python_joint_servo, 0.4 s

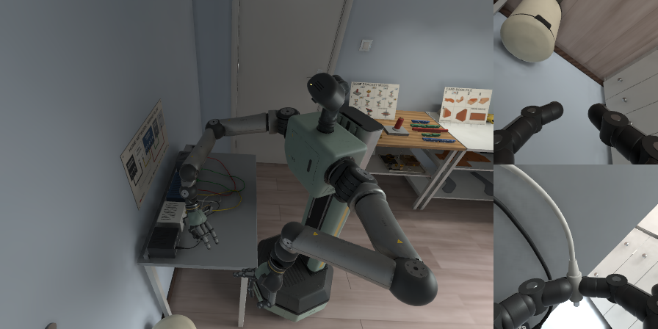R joints 81 25 -96 80 -55 14 26, 583 1 56, -3 51 -86, -49 74 46, 4, tips 0 -12 128, 23 79 144, 0 10 130, -23 78 145. L joints 111 71 -117 134 -73 -25 75, 474 344 139, 42 11 -90, -26 97 -1, 22, tips 0 20 145, 23 -102 129, 0 -19 146, -23 -102 129. Torso joints 674. Base. Camera 684 653 1016, -33 -71 -63, -92 38 5
right.servo_j([1.421, 0.442, -1.679, 1.391, -0.960, 0.236, 0.455])
right.gripper.move(0.004)
right.move_thumb(0.000, -0.012, 0.128)
right.move_index(0.023, 0.079, 0.144)
right.move_middle(0.000, 0.010, 0.130)
right.move_ring(-0.023, 0.078, 0.145)
left.servo_j([1.931, 1.231, -2.038, 2.331, -1.276, -0.439, 1.306])
left.gripper.move(0.022)
left.move_thumb(0.000, 0.020, 0.145)
left.move_index(0.023, -0.102, 0.129)
left.move_middle(0.000, -0.019, 0.146)
left.move_ring(-0.023, -0.102, 0.129)
torso.move(0.674)
base.move(0.000, 0.000, 0.000)

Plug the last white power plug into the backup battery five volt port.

right.servo_j([1.313, 0.564, -1.572, 1.486, -0.866, 0.142, 0.667])
right.gripper.move(0.000)
right.move_thumb(0.000, 0.007, 0.114)
right.move_middle(0.000, -0.020, 0.105)
right.move_ring(-0.023, 0.079, 0.145)
left.move_middle(0.000, -0.018, 0.146)
left.move_ring(-0.023, -0.102, 0.130)
